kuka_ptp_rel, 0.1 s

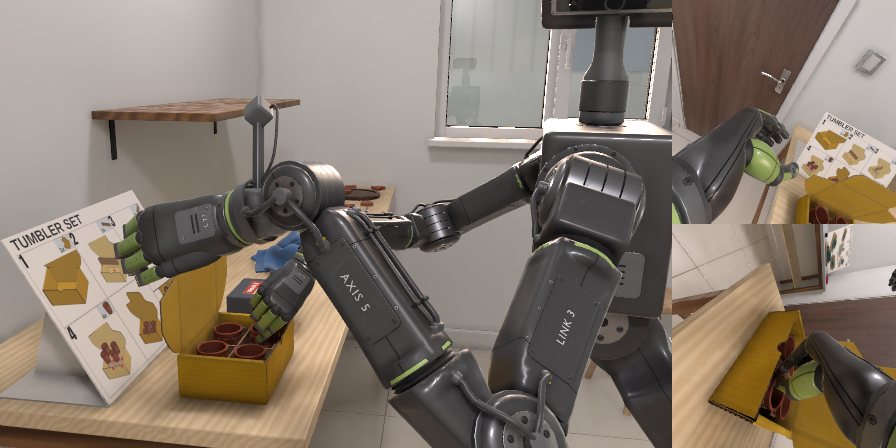R joints 55 16 -67 89 49 -50 -45, 539 78 65, 62 5 -79, -13 99 -4, 0, tips 16 36 124, 17 50 125, 6 45 63, -10 43 56, -22 42 51. L joints 16 52 19 118 55 -70 80, 515 381 314, 61 -63 -48, -71 -70 1, 40, tips 15 -19 124, 21 -74 126, 4 -74 125, -12 -75 122, -27 -77 109. Torso joints 408. Base. Camera 103 972 507, 31 -92 -24, -95 -32 1

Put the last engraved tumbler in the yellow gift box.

R: PTP_REL {A1 -0.04, A2 0.04, A3 -0.02, A4 0.00, A5 -0.01, A6 0.06, A7 -0.02}
R: GRIP(0.2)
R: SET_thumb({thumb_x -1.0, thumb_y -7.0, thumb_z 2.0})
R: SET_index({index_x 0.0, index_y 4.0, index_z 1.0})
L: GRIP(40.4)
